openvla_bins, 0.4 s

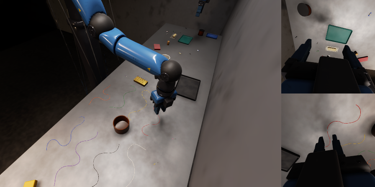R 89 74 595, -4 66 75, -90 30 -31, 26. L 482 -666 1063, -4 66 75, -47 65 -60, 94. Base. Camera 1399, 4 -66 -75

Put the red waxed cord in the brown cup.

127 142 144 128 128 128 70 128 128 128 128 128 128 255 128 128 128
